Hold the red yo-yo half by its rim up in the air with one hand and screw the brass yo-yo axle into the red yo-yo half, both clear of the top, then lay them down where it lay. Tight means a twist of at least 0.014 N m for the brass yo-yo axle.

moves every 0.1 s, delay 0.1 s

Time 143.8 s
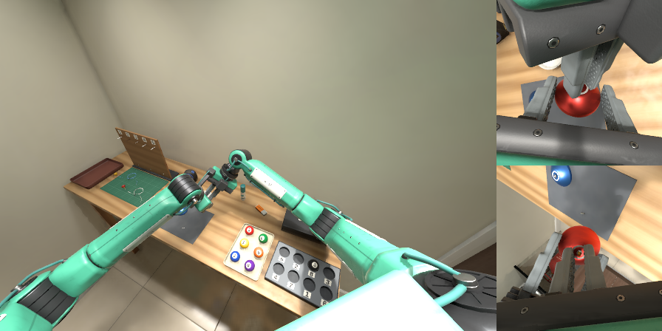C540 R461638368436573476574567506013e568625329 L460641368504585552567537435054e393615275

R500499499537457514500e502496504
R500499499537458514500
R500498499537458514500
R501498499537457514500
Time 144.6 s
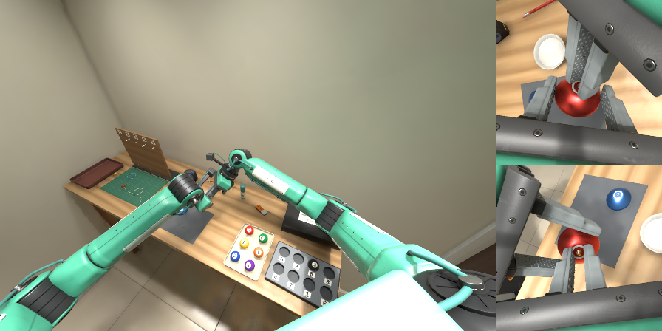C540 R461638368436573476485519597003e572620333 L460641368504585552567537435054e393615276

R500499499
hold
R500499499498503499500
R500499499485518494500
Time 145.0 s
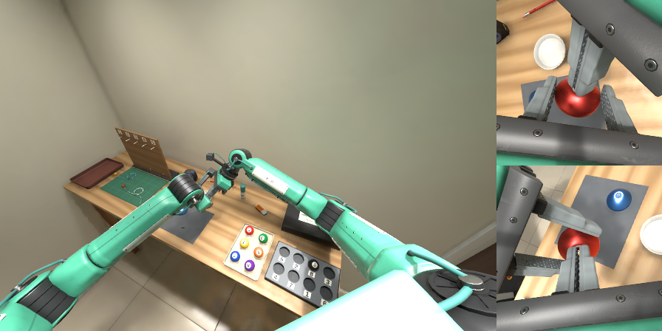C540 R461638368436573476487521597003e572620333 L460641368504585552567537435054e393615276

R500499499471534489500e493506496
R500499499465541487500
R500499498464542487500
R500499498463543486500
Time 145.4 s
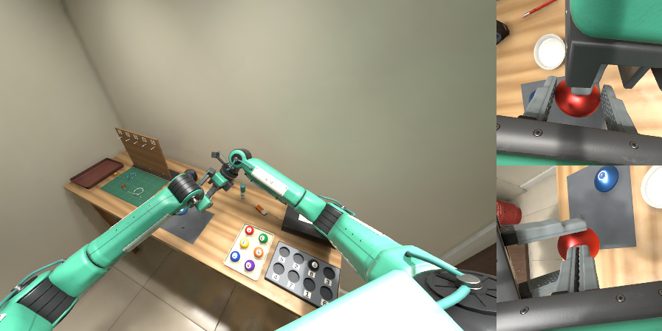C540 R461638368436573476543560568003e570622331 L460641368504585552567537435054e394615276

R500499499463543486500
R500499499463543486500e491507495
R500499499464542487500
R500499498463542487500
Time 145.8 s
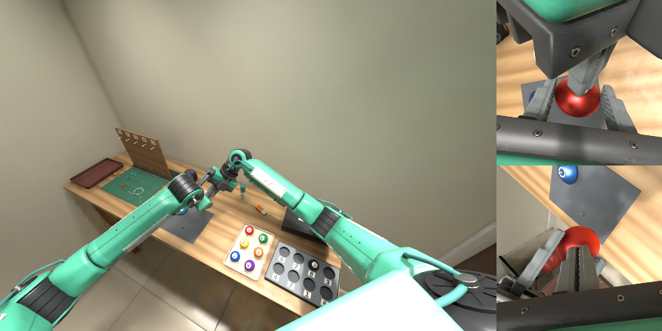C540 R461638368436573476577564490003e568625329 L460641368504585552567537435054e393615276

R500499499463543486500
R500499499463543486500
R500499499463543486500e489507493
R500499499463543487500
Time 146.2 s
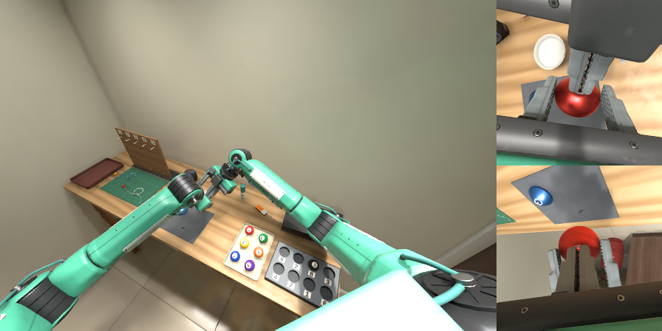C540 R461638368436573476561529426003e566627327 L460641368504585553567537435054e393615276

R500499498463543487500
R500499499463542486500
R500499499466539487510
R500499499479524492500
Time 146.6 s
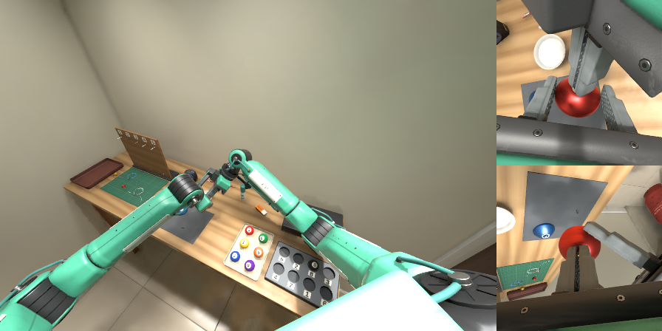C540 R461638368436573476496466406013e561631323 L460641368504585553567537435054e393615275

R500499498492509497500
hold
hold
hold
R500499499516482506500e501498502
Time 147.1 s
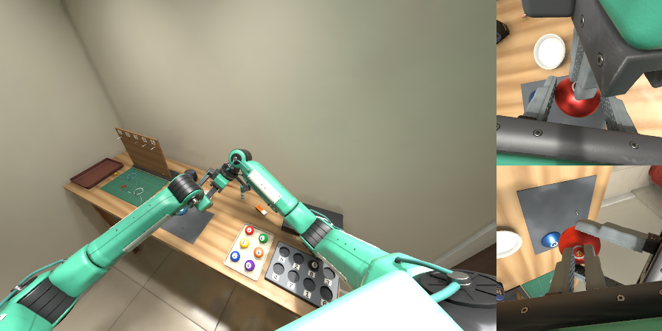C540 R461638368436573476488459409013e560631323 L460641368504585552567537435054e393615276

R500499499531464512500
R501499499537458513500
R501499500537458513500
R500499499537457514500
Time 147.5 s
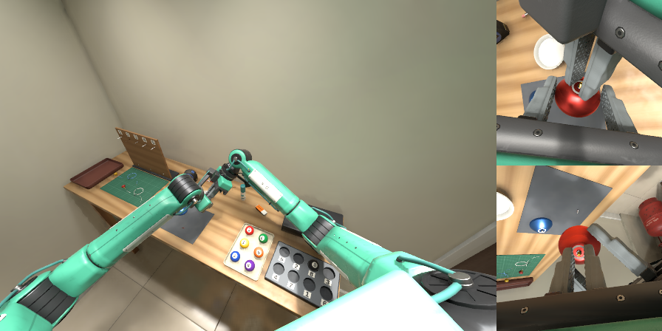C540 R461638368437573476539503408013e564628326 L460641368504585552567537435054e394615275

R500499499537457514500e505494506
R500499498537458514500
R500499499537458514500
R500499499537457514500
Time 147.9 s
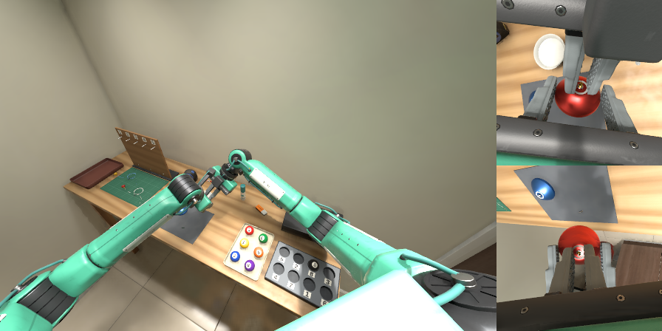C540 R461638367436573476574549454013e567626328 L460641368504585552567537435054e394615275

R500499499537457513500
R501499499538457514500
R500498499537458514500e502496503
R500499499537457514500
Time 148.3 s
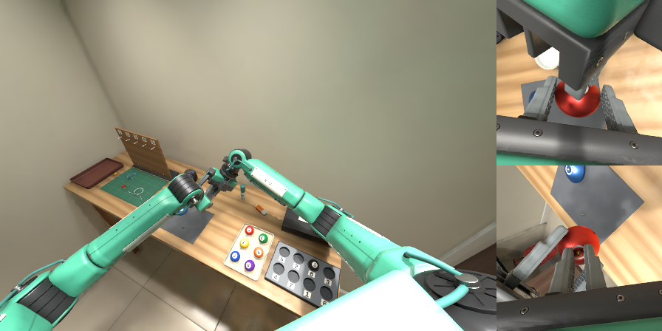C540 R461638368436573476559566547013e570623330 L460641368504585552567537435054e394615276

R500499499537458513500
R500499499537457514500
R500499499534460513500
R500499499521475508500
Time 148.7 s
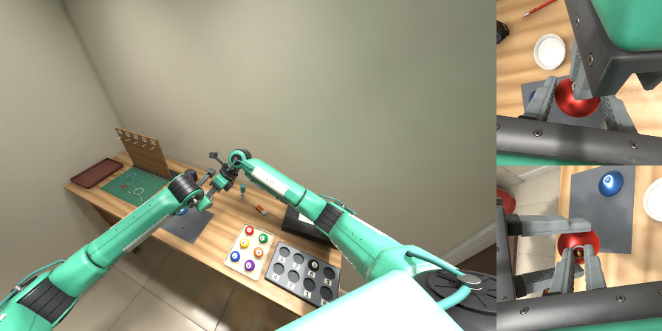C540 R461638368436573476508537592013e572621332 L460641368504585552567537435054e393615276

R500499498508491503487
hold
hold
hold
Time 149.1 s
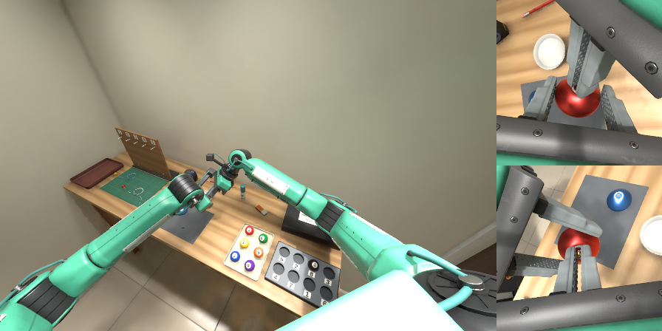C540 R461638367436573476485519597005e572620333 L460641368504585552567537435054e393615275

R500499499497503499500
R500499499485518494500
R500499499471534489500e493505497
R500499499464542487500
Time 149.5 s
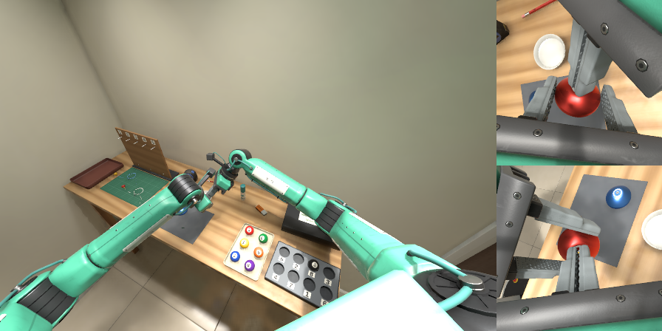C540 R461638368436573476504534594002e571621332 L460641368504585552567537435054e393615275

R500499499464542486500
R500499499463543486500
R500499498463543486500e492507495
R500499498464542487500
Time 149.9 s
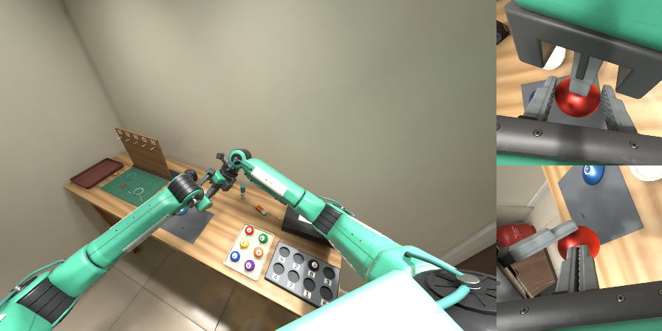C540 R461638368436573476562567541002e569623330 L460641368504585553567537435054e393615275

R500499499464542487500
R500499499463543486500
R500499499463543486500
R500499499464542486500e489507494
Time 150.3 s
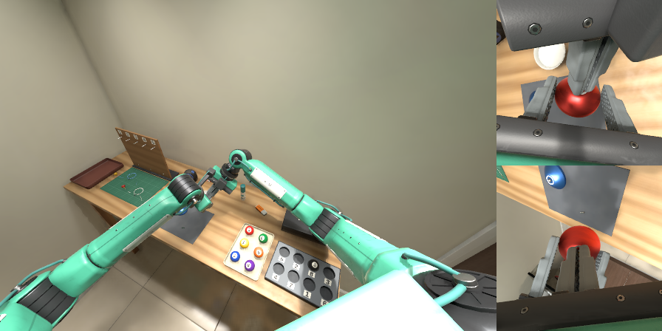C540 R461638368436573476575552460002e567626328 L460641368504585552567537435054e393615275

R500499499463543486500
R500499499463543487500
R500499498463543487500
R500499499463542486500
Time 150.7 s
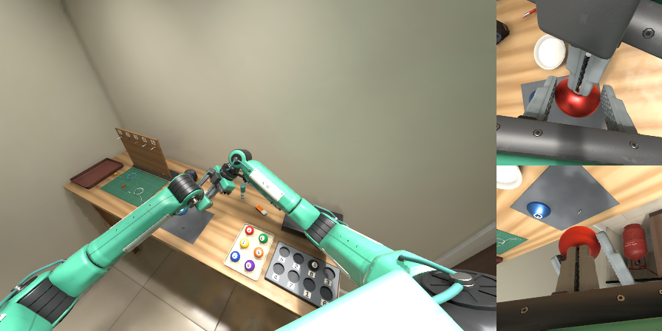C540 R461638368436573476542507410002e564629325 L460641368504585552567537435054e394615276

R500499499466539487500e487506494
R500499499479524492500
R500499499492509498500
R500499499499502500500
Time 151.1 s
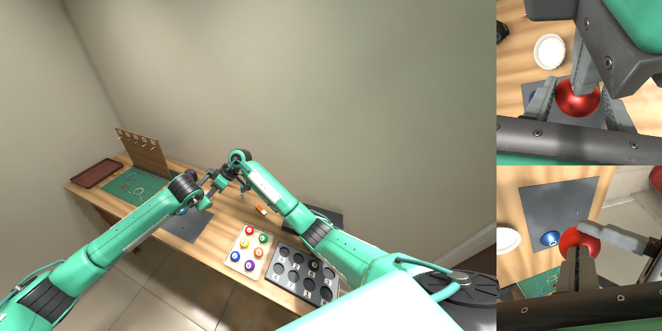C540 R461638368437573476489460409002e560631323 L460641368504585552567537435054e394615276

R500499499
R500499499501500500510
hold
hold
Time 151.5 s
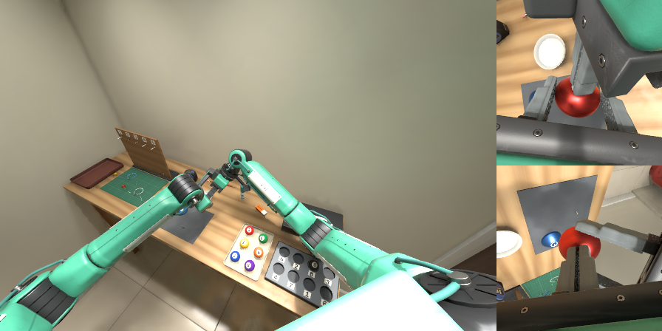C540 R461638368436573476488460409012e560631323 L460641368504585552567537435054e394615276

hold
R500499499502497501500
R500499499512485505500
R500498499524472509500
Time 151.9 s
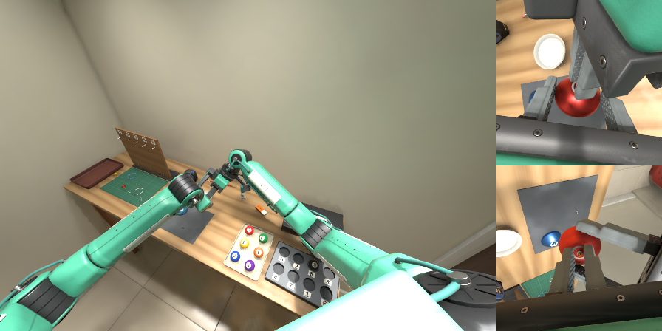C540 R461638368436573476490461408013e560631323 L460641368504585552567537435054e394615276

R500499499530466510500
R500499499530466511500
R500499498530465511500
R501499499531465511500
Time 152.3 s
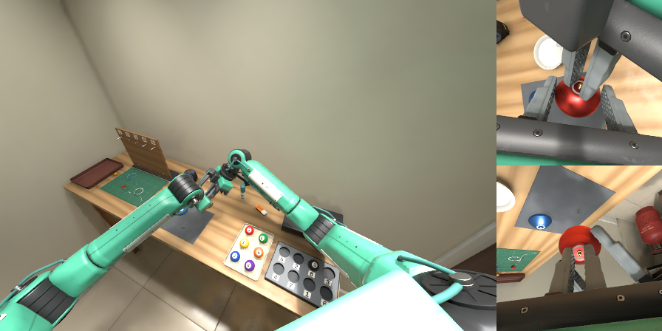C540 R461638368436573476543508410013e565628326 L460641368504585552567537435054e394615276

R501499499530465511500e503496504
R500499499530465511500
R500499499530465512500
R500499499529467511500
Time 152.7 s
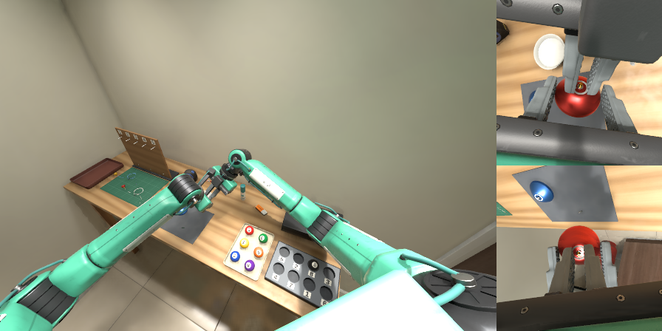C540 R461638368437573476573546448013e566626328 L460641368504585552567537435054e393615276

R500499499518480507500
R500498499506493502488
R500499498501499500500
R500499499
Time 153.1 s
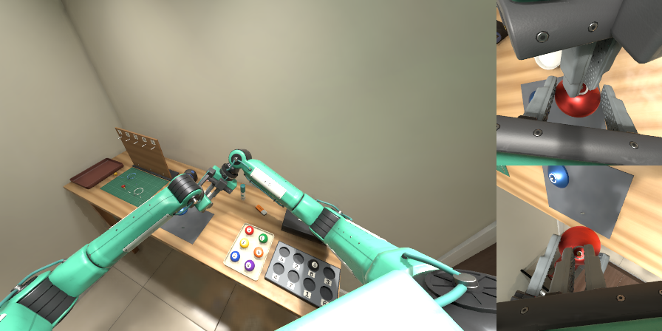C540 R461638368437573476577563488003e568624329 L460641368503585552567537435054e393615276

hold
R500499499498503499500
R500499499487515495500
R500499499476528492500
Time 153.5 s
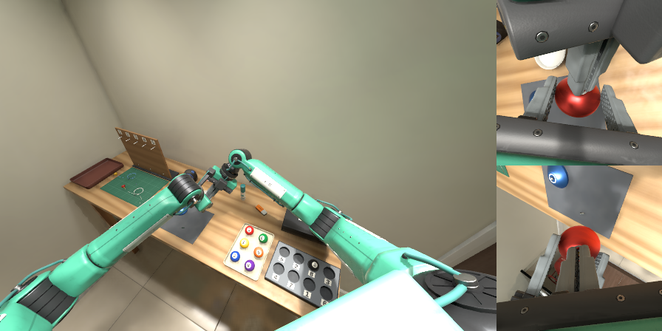C540 R461638368436574476577561482002e568625329 L460641368504585552567537435054e393615276

R500499499471534490500
R500499498469535489500e490506494
R500499498470534489500
R499500498470535489500
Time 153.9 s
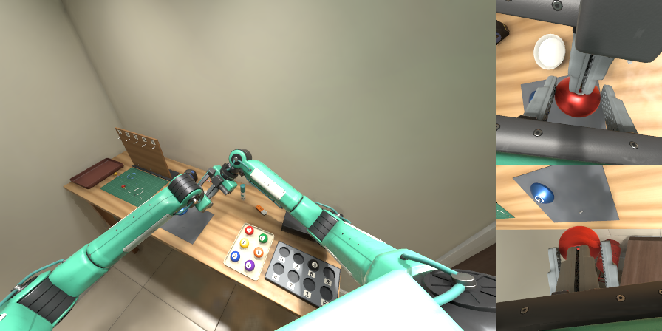C540 R461638368436573476561529426003e565628326 L460641368503585552567537435054e393615275

R500500499469535489500
R500499499469535489500
R500499499469535488500e488506495
R500499499472532489500
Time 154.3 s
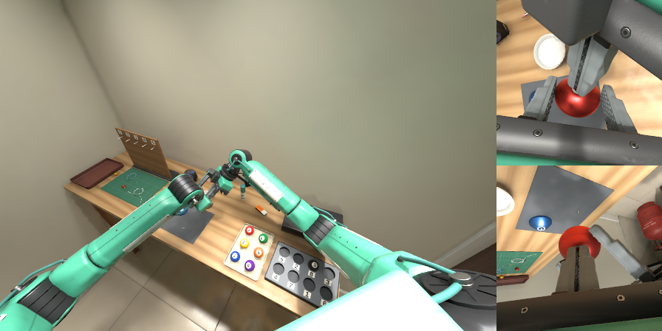C540 R461638368436573476514480403002e562630324 L460641368504585552567537435054e393615275

R499499499483521494500
R500499499494508498500
hold
hold
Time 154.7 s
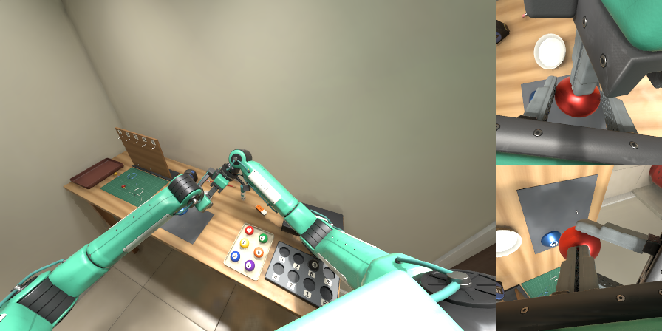C540 R461638368436573476488460409002e561631323 L460641368504585552567537435054e394615276

R500499499500500500510
hold
hold
hold
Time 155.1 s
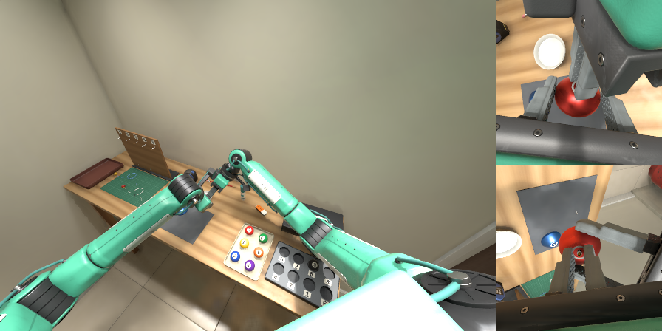C540 R461638368436573476488460409012e560631323 L460641368504585552567537435054e394615276

R500499499503497501500
R500499499514484505500
R500499499526470509500
R500499499531464511500
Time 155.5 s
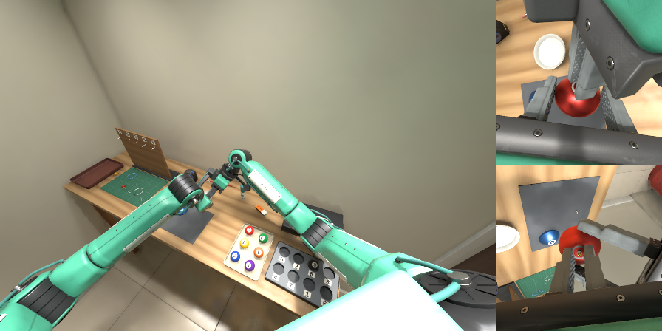C540 R461638368436573476499468405012e561631324 L460641368504585552567537435054e394615276

R500499499533463512500
R500499499533462513500e505495505
R501499499532462512500
R500499498532463512500
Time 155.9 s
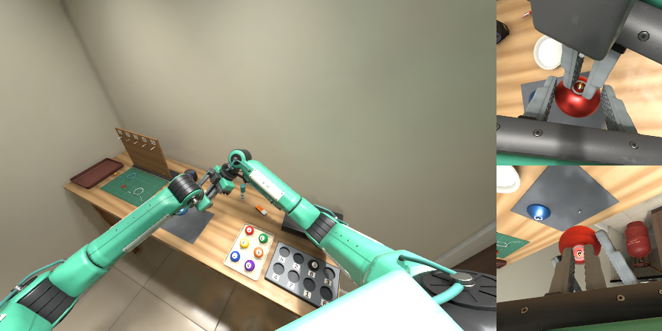C540 R461638368436573476557524422012e565627327 L460641368504585552567537435054e393615276

R500499499533463512500
R501499499533463512500
R500498499532462512500
R500499499532462512500e502495504
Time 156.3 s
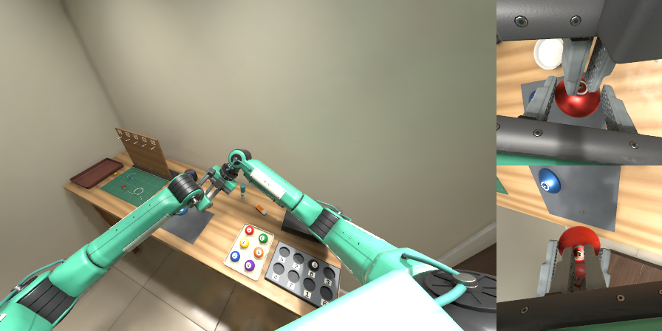C540 R461638368436573476577561483012e568624330 L460641368504585552567537435054e393615276

R500499499533462512500
R500499499533463512500
R500499499531465512500
R501499499519478507500
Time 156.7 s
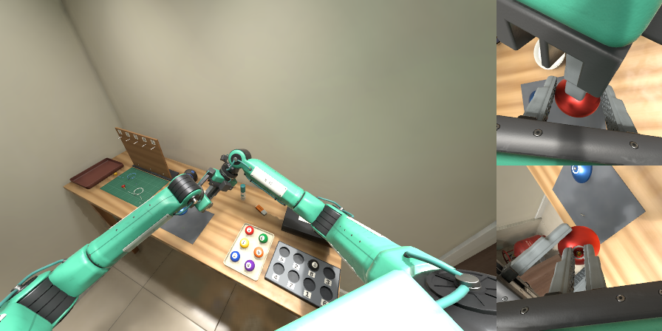C540 R461638368437573476559566547012e570622331 L460641368504585552567537435054e394615276

R501499499507492503488
hold
hold
hold
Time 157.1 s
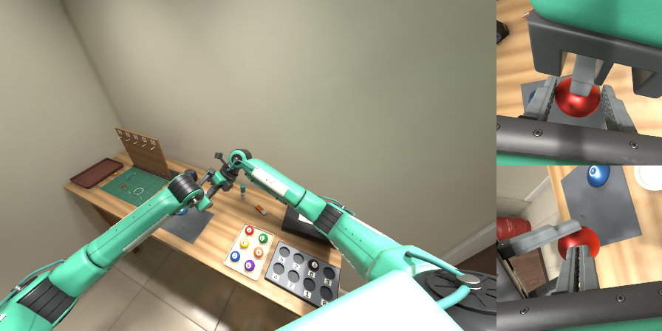C540 R461638368436573476543560568003e571622331 L460641368504585552567537435054e393615276

R500499499497503499500
R500499499486516495500
R500499499474530490500e492505496
R500499498469536488500
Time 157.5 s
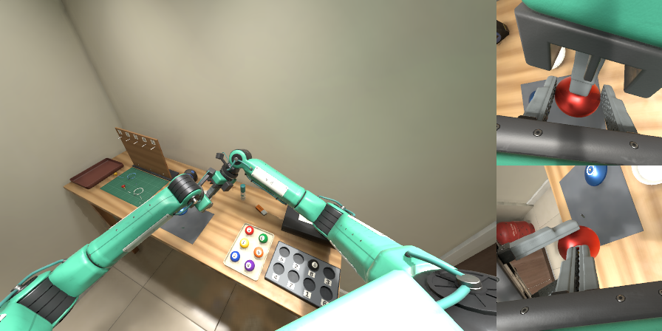C540 R461638368436573476556566550002e570623330 L460641368504585552567537435054e393615275

R500499498468537488500
R499499499468538488500
R500499499468537488500
R500499499467537488500
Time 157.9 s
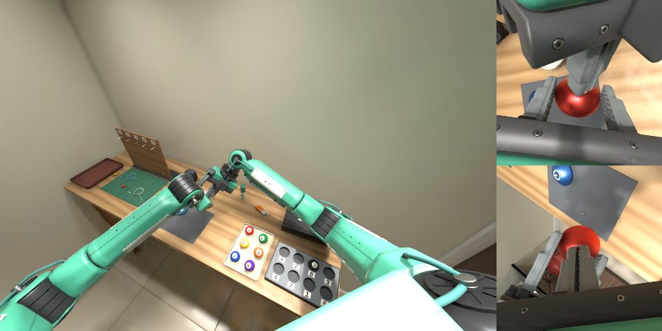C540 R461638368436573476577563488003e568625329 L460641368504585552567537435054e393615275

R500499499467538488500e490507495
R500499499468537488500
R500499498467537488500
R500499499467537488500
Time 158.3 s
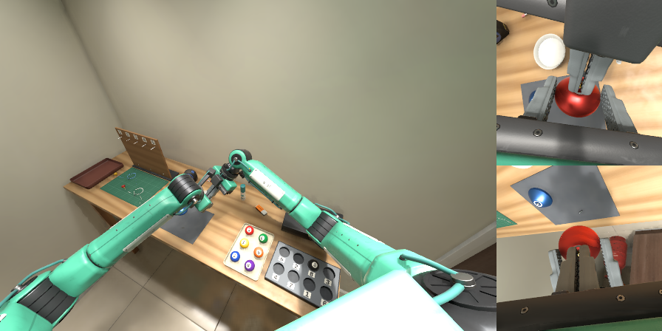C540 R461638368436573476555521419003e565628326 L460641368504585552567537435054e394615276

R500499499467538488500
R499499499468538488500e488507493
R500499499470535489500
R500499498481522493500
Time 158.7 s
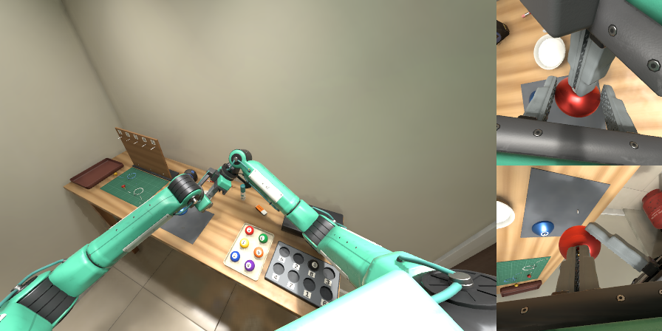C540 R461638368436573476502470405003e561631323 L460641368503585552567537435054e393615276

hold
R500499499499501499500
hold
hold
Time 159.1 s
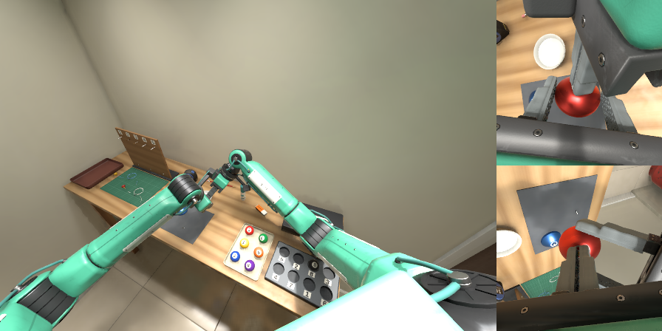C540 R461638368436573476488460409002e560631323 L460641368504585552567537435054e393615275

R500499499501500500510
hold
hold
hold
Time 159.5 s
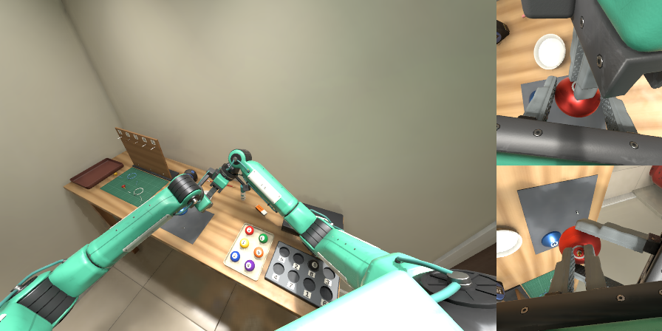C540 R461638368436573476488460409012e560631323 L460641368504585552567537435054e394615276

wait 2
R500499499514483506500
R500499499528467511500
R501499499533462512500
R500499499534461512500
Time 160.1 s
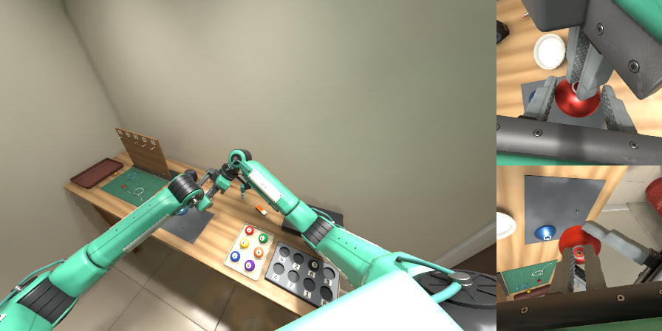C540 R461638368436573476521486403012e564629325 L460641368504585552567537435054e394615276

R500499499534461513500
R500499499534461513500e504495505
R500499498534461512500
R500498499534462512500
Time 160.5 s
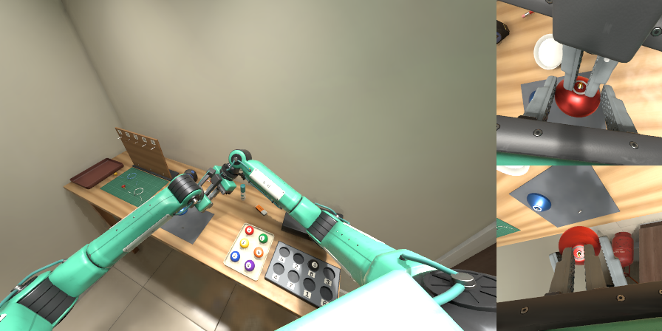C540 R461638368436573476568538437012e566626328 L460641368504585552567537435054e393615276

R501498499534461513500
R500499499534461513500
R500500499534461512500
R500499499534461512500e501496503
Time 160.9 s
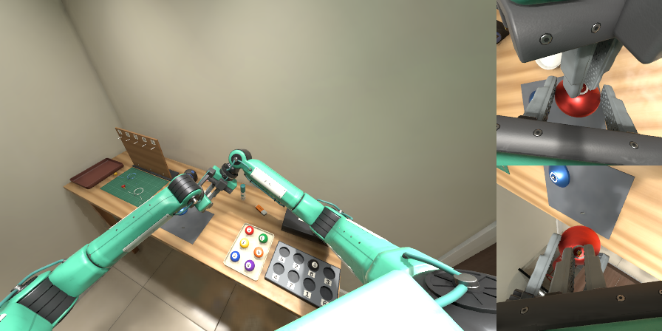C540 R461638368436573476574567509012e569623330 L460641368504585552567537435054e393615276

R500498499534461513500
R500499498534461513500
R501499499533461512500
R501499499531464511500
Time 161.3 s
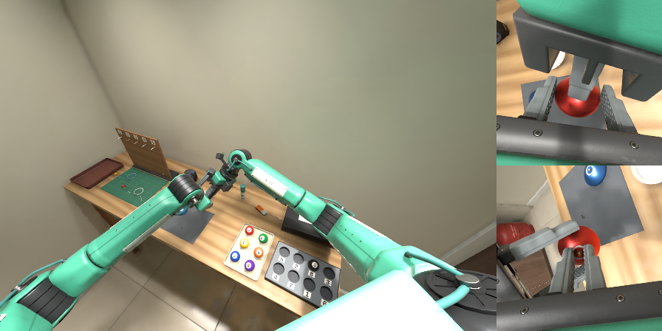C540 R461638368436573476542559569012e571622331 L460641368504585552567537435054e394615276

R500499499520478507500
R499499499507492503500
R500499499
R500499499500500500500
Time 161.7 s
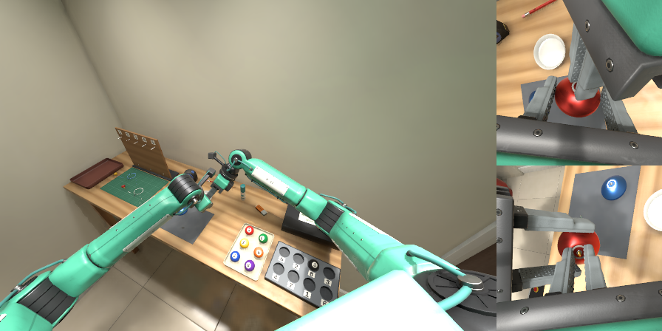C540 R461638368436573476507537593012e572620332 L460641368504585552567537435054e393615276

hold
R500499498500500500488
hold
R500499499
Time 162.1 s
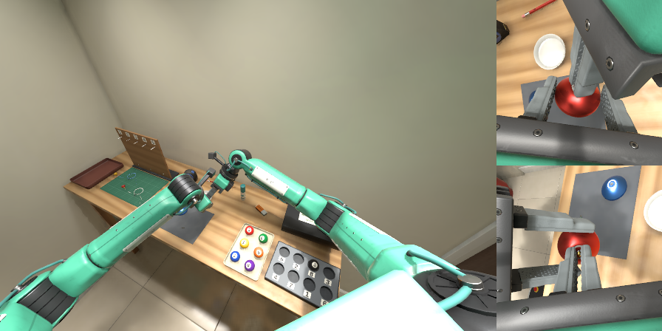C540 R461638368436573476507537593004e572620332 L460641368504585552567537435054e393615275

hold
R500499499498503499500
R500499499486516495500
R500499499473531490500e493505497
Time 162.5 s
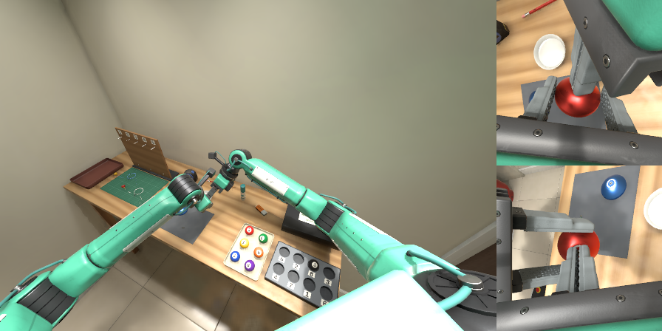C540 R461638368436573476517544588002e572621332 L460641368504585553567537435054e393615275

R500499499467538488500
R500499499467539487500
R500499499467539487500
R500499499467539487500
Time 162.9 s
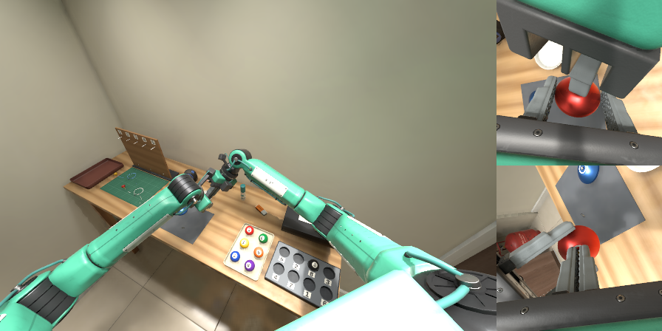C540 R461638368436573476561567542002e570622331 L460641368504585552567537435054e393615275

R500499499466539488500e491507495
R500499499466539488500
R500499498466540487500
R500499498466539487500
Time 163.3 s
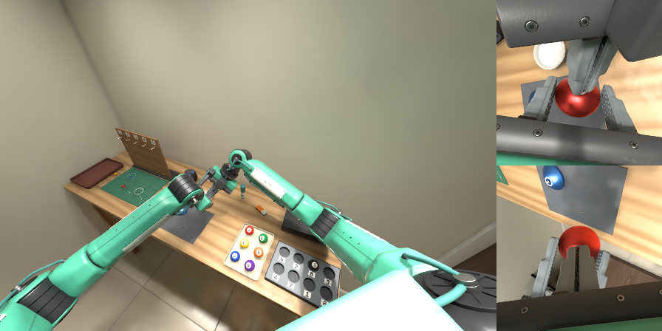C540 R461638368436573476575551457003e567626328 L460641368504585552567537435054e394615276

R500499499466538488500
R500499499466539487500e489507494
R500499499466540487500
R500499498466539488500
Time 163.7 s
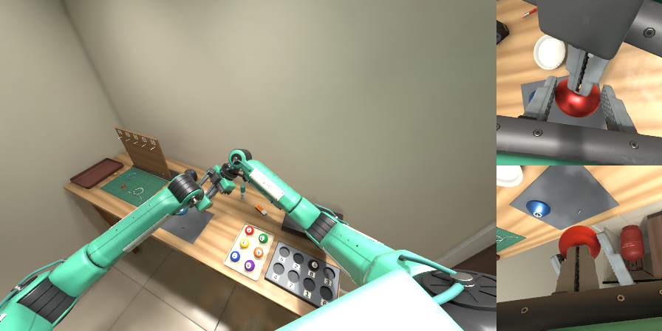C540 R461638368436573476539503408003e564629326 L460641368504585552567537435054e394615276

R500499499466539488500
R500499499468536488500
R500500499480523492500
hold
